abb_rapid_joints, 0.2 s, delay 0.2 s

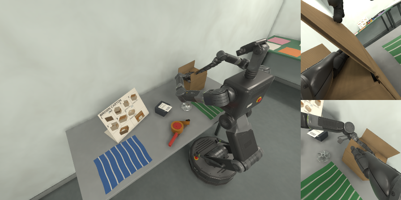R joints 67 43 -54 123 74 -87 53, 383 -87 1071, -26 17 -95, 90 41 -17, 29, tips 56 104 75, 27 144 97, 5 152 105, -17 145 98, -40 123 85. L joints 61 12 -63 54 111 -50 -68, 564 -76 925, 6 -43 -90, -13 89 -44, 29, tips 53 -105 74, 26 -143 97, 4 -154 102, -17 -145 97, -39 -121 88. Torso joints 349. Base. Camera -389 914 1876, 67 -33 -67, -50 -86 -8
T_ROB_R: MoveAbsJ [67.2,42.6,-53.7,122.8,73.5,-87.5,53.0], vmax, fine, tool0;
T_ROB_R: g_MoveTo 29.0;
T_ROB_R: Set_thumb [55.6,103.7,74.6];
T_ROB_R: Set_index [26.9,143.6,97.2];
T_ROB_R: Set_middle [5.0,151.6,104.6];
T_ROB_R: Set_ring [-17.4,144.6,97.8];
T_ROB_R: Set_little [-39.7,122.6,84.7];
T_ROB_L: MoveAbsJ [61.0,11.5,-63.4,54.4,111.0,-49.6,-67.7], vmax, fine, tool0;
T_ROB_L: g_MoveTo 29.1;
T_ROB_L: Set_thumb [53.2,-104.5,74.2];
T_ROB_L: Set_index [26.4,-143.5,96.9];
T_ROB_L: Set_middle [3.5,-153.7,102.1];
T_ROB_L: Set_ring [-17.4,-144.9,97.1];
T_ROB_L: Set_little [-39.2,-120.7,88.1];
Set_torso [348.5];
Set_base [0.0,0.0,0.0];

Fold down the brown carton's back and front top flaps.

T_ROB_R: MoveAbsJ [66.1,42.8,-54.1,122.7,70.9,-85.6,51.9], vmax, fine, tool0;
T_ROB_R: g_MoveTo 30.0;
T_ROB_R: Set_thumb [56.5,103.0,74.7];
T_ROB_R: Set_index [27.0,143.3,97.5];
T_ROB_R: Set_middle [2.7,156.2,98.0];
T_ROB_R: Set_ring [-18.7,147.4,94.2];
T_ROB_R: Set_little [-39.6,122.5,84.7];
T_ROB_L: MoveAbsJ [60.5,11.6,-63.1,54.5,111.2,-49.3,-68.3], vmax, fine, tool0;
T_ROB_L: g_MoveTo 27.0;
T_ROB_L: Set_thumb [55.3,-104.5,74.2];
T_ROB_L: Set_index [26.3,-142.7,97.1];
T_ROB_L: Set_middle [5.3,-151.5,104.4];
T_ROB_L: Set_ring [-17.6,-144.1,98.0];
T_ROB_L: Set_little [-39.7,-122.8,84.9];
